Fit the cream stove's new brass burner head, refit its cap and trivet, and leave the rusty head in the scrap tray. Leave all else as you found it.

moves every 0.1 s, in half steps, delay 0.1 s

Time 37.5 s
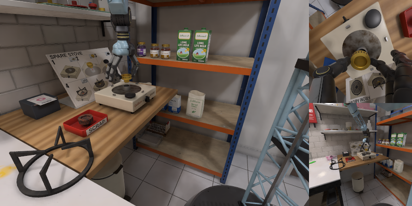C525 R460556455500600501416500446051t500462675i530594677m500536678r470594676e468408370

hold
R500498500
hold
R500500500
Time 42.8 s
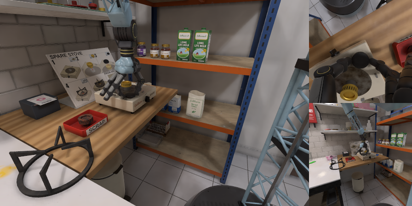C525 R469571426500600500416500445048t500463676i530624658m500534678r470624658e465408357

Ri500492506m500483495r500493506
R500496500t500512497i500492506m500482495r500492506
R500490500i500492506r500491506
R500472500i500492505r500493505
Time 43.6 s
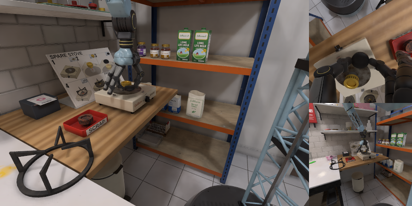C525 R468560429500600500416500445046t500464675i530604672m500533678r470604672e466402356

R473486584
R472498585i500499500r500497501
R476500578r500497502
R481498559i500499500r500496502
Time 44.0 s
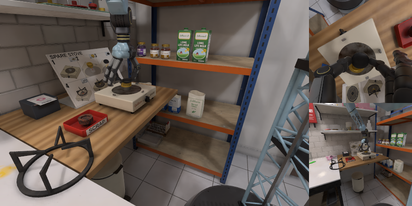C525 R463558446500600500416500445046t500464675i530599675m500533678r470600674e467404364

R486498543i500497501
R492498522r500499500
R498498509i500497501r500499500
hold
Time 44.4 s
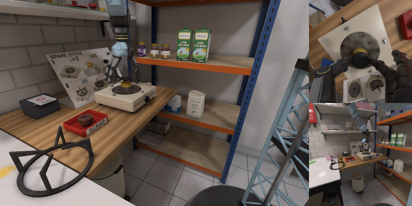C525 R460557454500600500416500445046t500464675i530596676m500533678r470597675e468408370

R500500500r500497501
hold
hold
hold
R500508500
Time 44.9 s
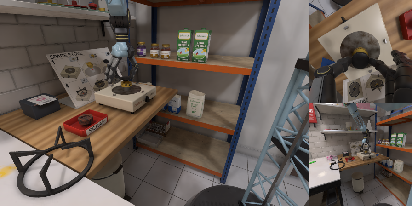C525 R460558454500600500416500445046t500464675i530595676m500533678r470595676e468409370

R500516500
R502518501
R502514501
R500512500
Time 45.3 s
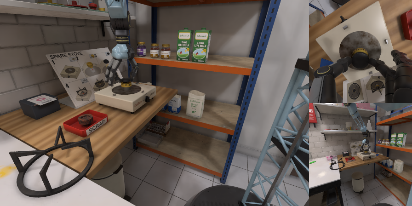C525 R460560454500600500416500445046t500464675i530595676m500533678r470594676e468411371

R500510500
hold
R500504500
hold
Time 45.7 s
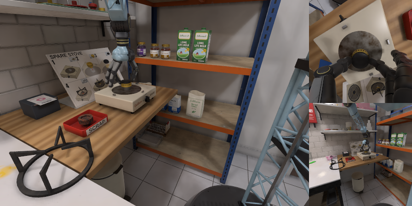C525 R460562454500600500416500445046t500464675i530595676m500533677r470594676e468412371

hold
R500502500t500506499m500491498
R500500500t500501500m500499500
Rt500499500m500501500
hold
Rt500499500
R500498500t500499500m500501500
R500482500t500495500i500502499m500505500r500502499
R499464494500498500500t500490500i500515492m500510500r500515492
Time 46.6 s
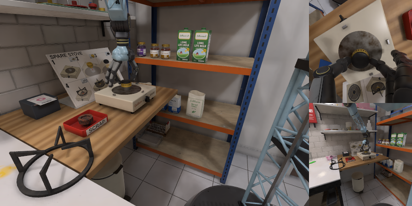C525 R460562454500600500416500445051t500462675i530595676m500536678r470594676e468412371

R492456465501490498500t500488500i500517491m500512500r500520489
R486464435503482500500t500488500i500516490m500512500r500520488
R479480408504476498500t500488500i500515489m500511500r500515489
R479494398505472497500t500490500i500513490m500510500r500510492
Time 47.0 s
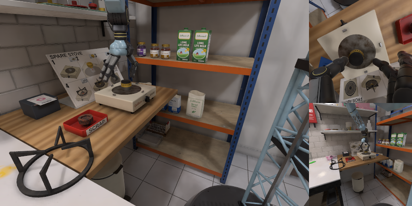C525 R458554447500600501421500439073t500451676i530611668m500547678r470613666e467404364

R477500394505470497500r500507494
R477500394504470498500
R477500394504472498500i500502498
R479500396504472498500
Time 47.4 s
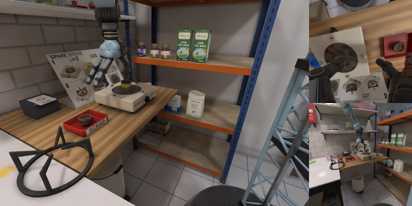C525 R454553424500600505436504424092t500442676i530623658m500557678r470624658e466398345

R476500393504470498500
R476500393505470497500
R477500394505472497500e513484420
R477500394504472498500e516484423
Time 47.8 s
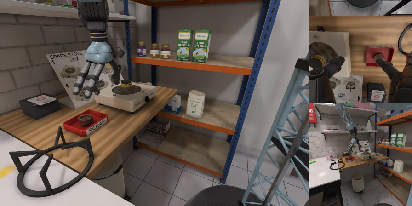C525 R449553402500600509454508411092t500441676i530624657m500557678r470624657e467394326

R478500397504470498500
R479502396504470498500
R477500394504472498500
R479500396504472498500
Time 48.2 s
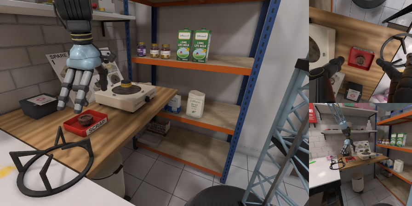C525 R444554378499599513475512404092t500441676i530625657m500557678r470624657e471391308

R479500396504470498500
R477500394504470498500
R477500394504472498500
R479502396506472499500
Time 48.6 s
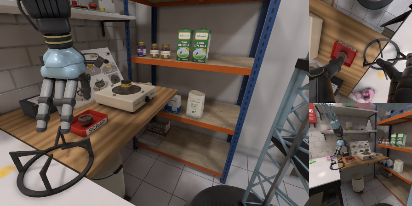C525 R439554355498599515497515401092t500441676i530625657m500557678r470624657e478391289

R478500397506470499500
R478502397504470498500
R478514403504474498500e537524435
R481528415504478498500e530532447
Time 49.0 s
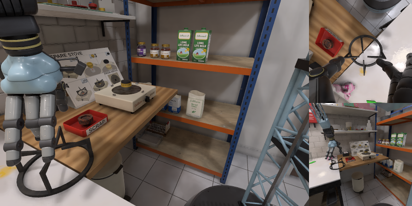C525 R434554333495598518519519404092t500441676i530625657m500557678r470624657e487393271

R489540447503484500500e514536470
R495544478
R498530496
hold
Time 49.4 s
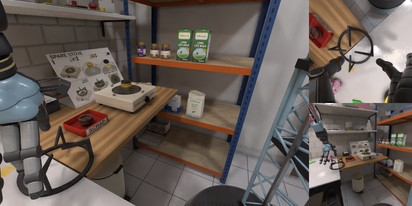C525 R431562320494598520530521407092t500441676i530625657m500557678r470624657e491402263

R500500500
hold
hold
hold
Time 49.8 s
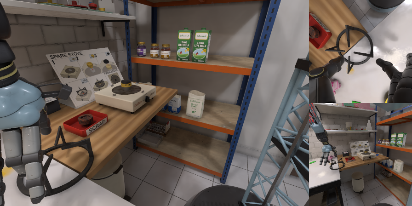C525 R431563320493598520530521407092t500441676i530625657m500557678r470624657e491402264

hold
R500514500
R500530500
R500542500
